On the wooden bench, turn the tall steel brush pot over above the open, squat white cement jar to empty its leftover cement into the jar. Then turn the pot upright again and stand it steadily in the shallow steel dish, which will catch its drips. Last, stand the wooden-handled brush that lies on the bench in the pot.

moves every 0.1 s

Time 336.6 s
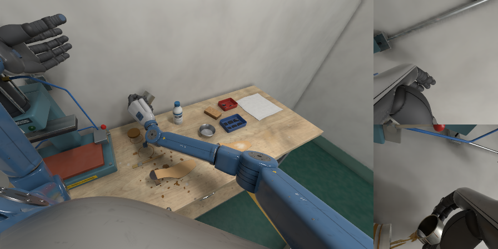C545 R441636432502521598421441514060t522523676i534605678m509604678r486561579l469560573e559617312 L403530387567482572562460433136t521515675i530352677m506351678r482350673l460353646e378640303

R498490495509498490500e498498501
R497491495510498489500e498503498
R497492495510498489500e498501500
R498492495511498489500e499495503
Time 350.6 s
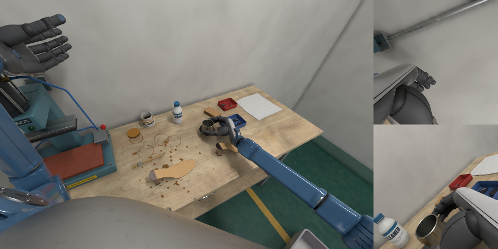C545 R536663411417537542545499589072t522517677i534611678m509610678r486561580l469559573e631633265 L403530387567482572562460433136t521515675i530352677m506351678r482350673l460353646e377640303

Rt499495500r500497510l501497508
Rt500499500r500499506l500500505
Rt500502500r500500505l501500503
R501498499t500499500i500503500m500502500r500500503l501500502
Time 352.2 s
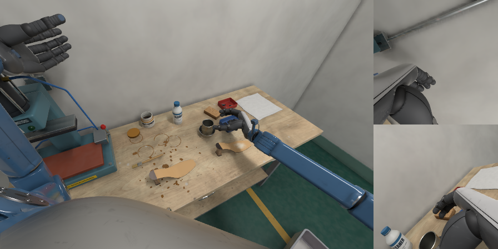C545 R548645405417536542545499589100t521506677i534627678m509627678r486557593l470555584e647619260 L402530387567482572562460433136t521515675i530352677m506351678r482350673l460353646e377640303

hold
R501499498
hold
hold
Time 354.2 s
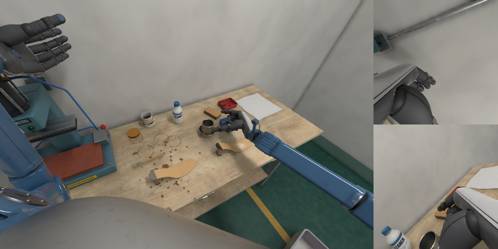C545 R548645404417537542544499590094t521488676i522644678m509562606r486557593l470555584e647618260 L402530387567482572562460433136t521515675i530352677m506351678r482350673l460353646e377640303

R483497492500496493500t500510500i500490500e503483515
R474498488500493490500t500510500i500490500e503478520
R464495485501491487500t500511500i500490500e501474526
R456496480500490485500t500511500i500490500e498473531
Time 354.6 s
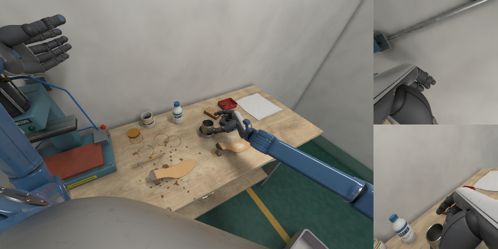C545 R538645400419548535536493593074t521501677i522631678m509562606r486557593l470555584e648612267 L402531387567482572562460433136t521515675i530352677m506351678r482350673l460353646e377640303

R451494478500489484500t500511500i500490500
R450495478500489483500t500511500i500490500
R449495478500489484500t500511500i500490500
R448496477499489484500t500510498i500489495e480471543
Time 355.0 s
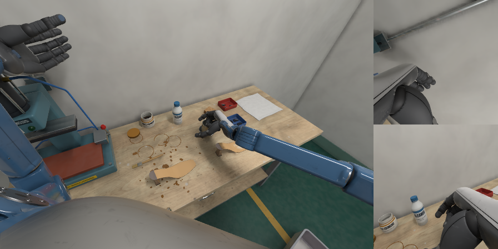C545 R517644391428565524521487597054t521515677i522618678m509562606r486557593l470555584e644603280 L403531387567482572562460433136t521515675i530352677m506351678r482350673l460353646e377640303

R448496477499489484500t500509493i500489488e476469545
R448497478500489484500t500510485i501490483e470470546
R448499477500489484500t501508485i502491484e465473545
R448501477500489484500t500503492i502491491e460473544
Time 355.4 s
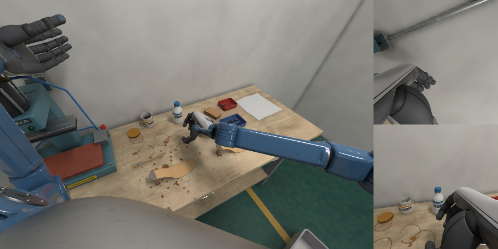C545 R496645382441580514503484599032t522529663i523602660m509562606r486557593l470555584e633592298 L403530387567482572562460433136t521515675i530352677m506351678r482350673l460353646e377640303

R449503478500490483500t501503492i501491496e453473544
R450506479500489483500t501506494e450474541
R453509479499489483500t502509495i501495500e449475537
R457512481500489483500t502510498i501495500e446476533
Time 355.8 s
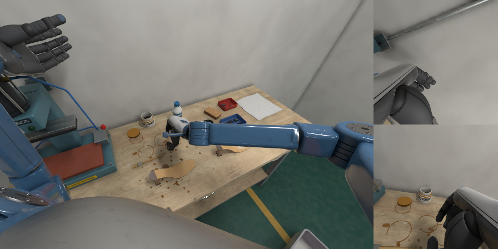C545 R476649374460592506484487598022t523535655i524594656m509562605r486557593l470555584e614582314 L403531387566482572562460433136t521515675i530352677m506351678r482350673l460353646e378640303

R462515483500489483500t501508499e445477529
R466519485500489484500t500503500i500498500e446481524
R472523488500490484500t500501500
R478526491501491485500t500501500e456503511
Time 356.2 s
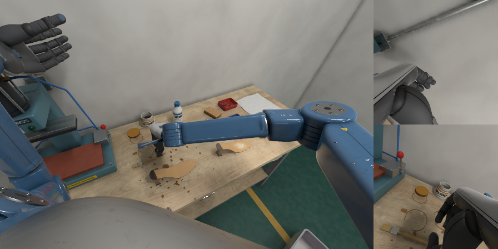C545 R463658368482598501467493594013t524541655i525590657m509562605r486557593l470555584e593575325 L403530387566482573562460433136t521515675i530352677m506351678r482350673l460353646e378640303

R485525494501492487500t500499499i500498499e467517504
R491522495501493490500t500499500i500499500e478525499
R496515497501495493500t500501500i499500500e486520498
R499509498500497496500e492517497
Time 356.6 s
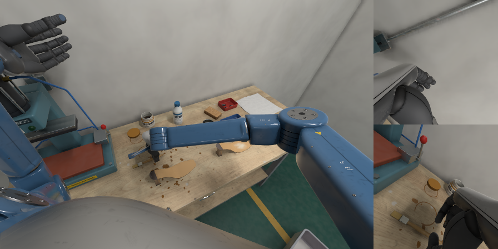C545 R459668366498600500457499590013t524541654i525590657m509562605r486557593l470555584e583582325 L403530387567482572562460433136t521515675i530352677m506351678r482350673l460353646e378640303

R500504498e496509498
hold
R501499499
hold
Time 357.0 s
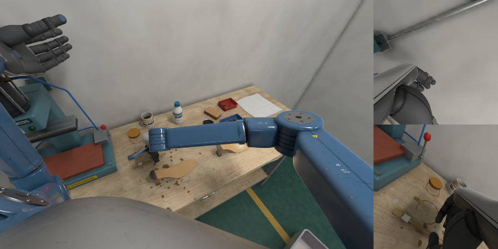C545 R459669366500600500456500590012t524543654i524590657m509562605r486557593l470555584e582584325 L403531387567482572562460433136t521515675i530352677m506351678r482350673l460353646e378640303

hold
R500501499e498509498
R499505499e498516496
R500512499e498527492
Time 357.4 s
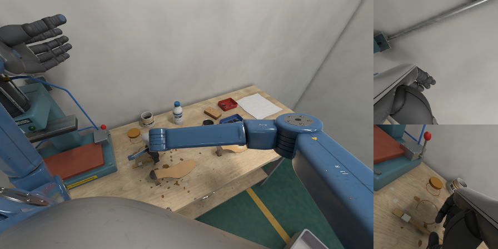C545 R458670366500600499456500590012t524543654i524590657m509562605r486557593l470555584e582587324 L403531387567482572562460433136t521515675i530352677m506351678r482350673l460353646e378640303

R500516499e498533489
R500519498e498538486
R500518498e498537485
R500515499e498530487
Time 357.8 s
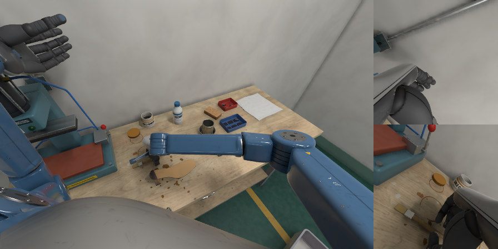C545 R458678366500600499456501590012t524543654i524590657m509562605r486557593l470555584e582601319 L403531387567482572562460433136t521515675i530352677m506351678r482350673l460353646e378640303

R500511499e497523489
R501507499e498518491
R501504499501501500500e498514493
Re498509496
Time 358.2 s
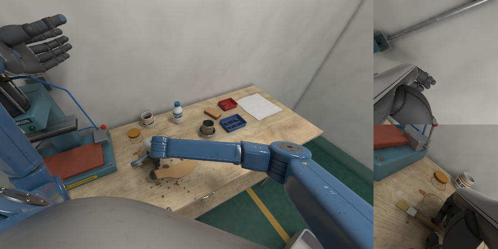C545 R458681367500600500456500590012t524543654i525590656m509562605r486557593l470555584e582609315 L403531387567482572562460433136t521515675i530352677m506351678r482350673l460353646e378640303

Ri500500501
hold
R501501498500500500500t500501500i500499501
Rt500504500i500496501
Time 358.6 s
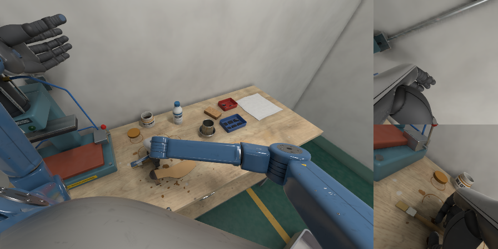C545 R458681367500600500456500590011t524543654i525590656m509562605r486557593l470555584e582610315 L403530387567482572562460433136t521515675i530352677m506351678r482350673l460353646e378640303

hold
Rt500504500i500496500
Rt500503500i500495500
hold
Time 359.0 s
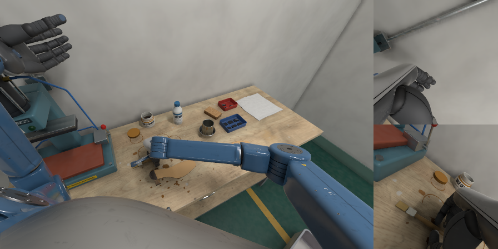C545 R458681367499600500456500590005t524548654i525586656m509562605r486557593l470555584e582610315 L403530387567482572562460433136t521515675i530352677m506351678r482350673l460353646e378640303

Rt500503500i500496501
Rt500503500i500496501
Rt500503500i500496501
Rt500503500i501496500
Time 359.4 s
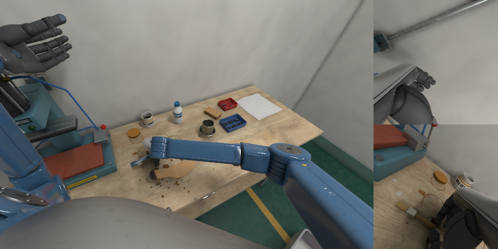C545 R458681367499600500456500590000t524551655i526581656m509562605r486557593l470555584e582610315 L403530387567482572562460433136t521515675i530352677m506351678r482350673l460353646e378640303

Rt500499500i500500501
Rt501503498i501497498m500500498r500500498l500500499
Rt501507496i501493496m500499495r500500496l500500496
Rt501511495i501491495r500500496l501501496
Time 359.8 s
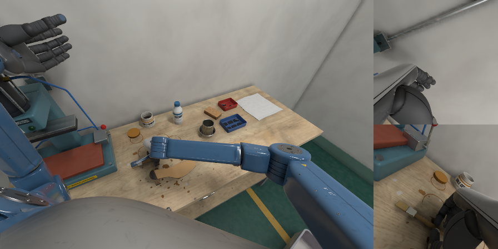C545 R458681367500600500456500590000t525552654i527579655m509562603r486557592l470555583e582610315 L403530387567482572562460433136t521515675i530352677m506351678r482350673l460353646e378640303

Rt501509496m500500495r500500496l501501496
Rt501510496i501492497m500500495r500500496l501501496
Rr500500496
Rm500500496r499501496l500501497
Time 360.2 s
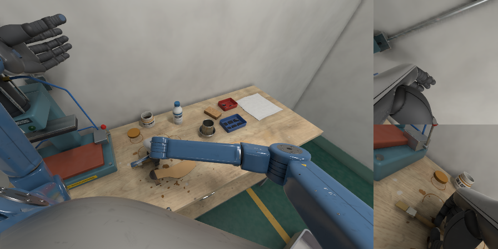C545 R458681367500600500456500590000t524553654i526579655m509561597r487557586l470557578e582610315 L403530387567482572562460433136t521515675i530352677m506351678r482350673l460353646e378640303

R501500499m500500496r499501496l500501497
hold
R501498499m500501496r500501497l500501497e498504498
R501496499e498508496
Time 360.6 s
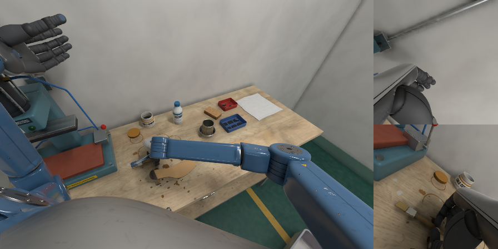C545 R458681367500600500456500590000t524553654i526579656m509561592r486558582l469558574e582610314 L403530387567482572562460433136t521515675i530352677m506351678r482350673l460353646e378640303

R501491499i502490496m500501497r500502498l500501498e499508495
R502485499m500502498l500501499e499505497
R504478500
R505472502t502510496r499502499
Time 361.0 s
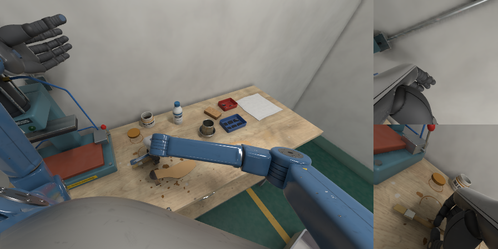C545 R459676367499600500456500590000t524553654i526578656m509564589r486559580l469559573e582612313 L403531387567482572562460433136t521515675i530352677m506351678r482350673l460353646e378640303

R510463505502500496500
R514456507504500492500
R519454510506500488500e497463519
R523455513507501486500e497459519
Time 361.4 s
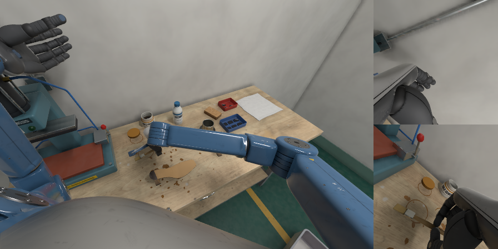C545 R465660370509599505456499590000t524554654i526579657m509564589r485561580l469559572e584602318 L403530387567482572562460433136t521515675i530352677m506351678r482350673l460353646e378640303

R527457516507501486500e498458517
R530459517507500486500
R534463519507500485500
R536466521506501486500
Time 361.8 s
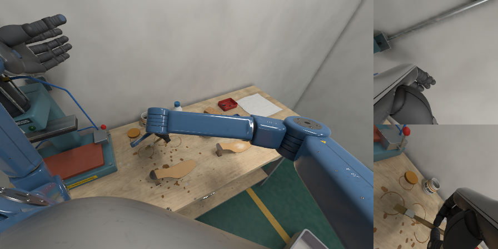C545 R478643378527595516457498590000t525554654i526579657m509564589r485561580l469559572e586586323 L403531387567482572562460433136t521515675i530352677m506351678r482350673l460353646e378640303

R538469522506501486500
R539471522507501486500e508466506
R540475523507501486500
R541477524507501487500
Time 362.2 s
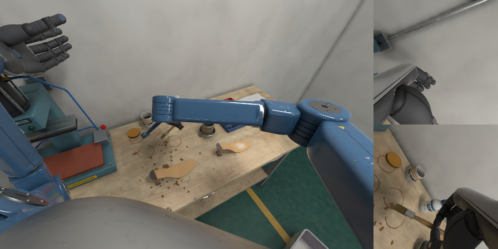C545 R495631388545586524457497590000t525554654i526579657m509564589r485561580l469559572e591573325 L403530387567482572562460433136t521515675i530352677m506351678r482350673l460353646e378640303

R542480524507500487500
R543482524507500486500e511475500
R544486525507501486500
R544487525508501486500
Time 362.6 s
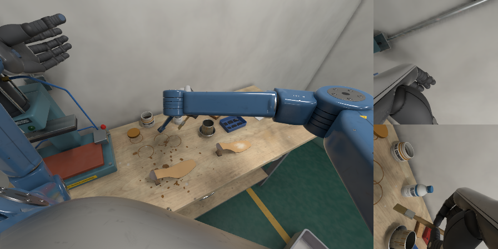C545 R513623399560573531457497590000t525554654i526579657m509564589r485561580l469559572e597563325 L403530387567482572562460433136t521515675i530352677m506351678r482350673l460353646e378640303

R545491525508501485500
R544495525509501484500e505487499
R541500523510501483500e501489500
R536503521510500483500
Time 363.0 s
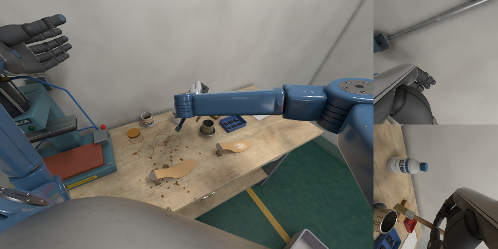C545 R532620410576554537458496591000t525554654i526579657m509564589r485561580l469559572e601558324 L403531387567482572562460433136t521515675i530352677m506351678r482350673l460353646e378640302

R527507515509500484500t502509496i502490494
R520509511508500486500
R511510505506500490500
R506509502503500494500
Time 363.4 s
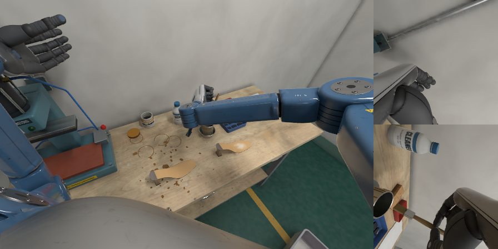C545 R542623416584534542458495590000t525553654i527578657m509564589r485561580l469559572e599559324 L403531387567482572562460433136t521515675i530352677m506351678r482350673l460353646e378640302

hold
R501501498
hold
hold
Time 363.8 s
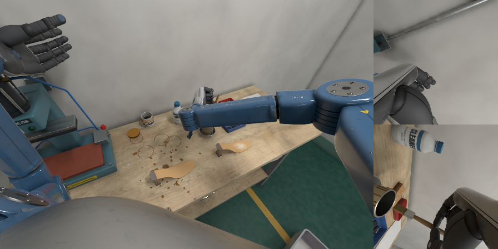C545 R543624416585532542457495590000t525553654i527578657m509564589r485561580l469559572e598559325 L403531387567482572562460433136t521515675i530352677m506351678r482350673l460353646e378640302

R499502500
R498506501
R498514500501500499500e491510502
R499521499e490514502
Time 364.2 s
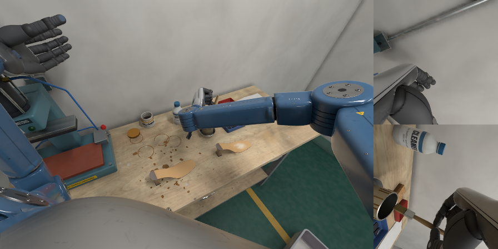C545 R542628417585531542457495590000t525553654i527578657m509564589r485561580l469559572e597562325 L403531387567482572562460433136t521515675i530352677m506351678r482350673l460353646e378640302

R500527498e492516501
R500529498500499500500e493520500
R500528498e492519500
R500526497
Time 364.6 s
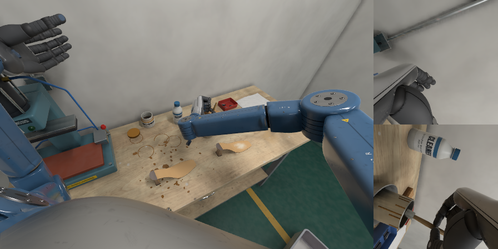C545 R542639416585531542457495590000t525553654i527578657m509564589r485561580l469559572e594568325 L403531387567482572562460433136t521515675i530352677m506351678r482350673l460353646e378640302

R501522498
R500518498
R500514499
R500511498
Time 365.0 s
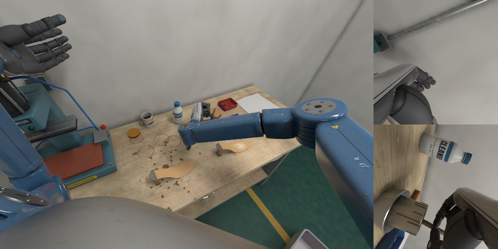C545 R541648416585531542457495590000t525553654i527578657m509564589r485561580l469559572e592574325 L403531387567482572562460433136t521515675i530352677m506351678r482350673l460353646e378640302

R501506498
R501503498
hold
hold
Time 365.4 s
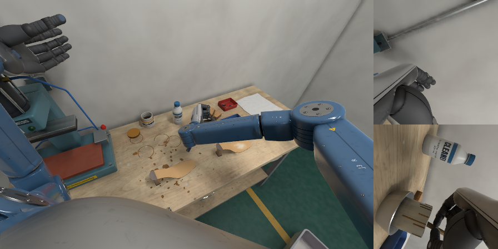C545 R542650416585530543457495590000t525553654i527578657m509564589r485561580l469559572e592576324 L403531387567482572562460433136t521515675i530352677m506351678r482350673l460353646e378640302

hold
hold
hold
hold
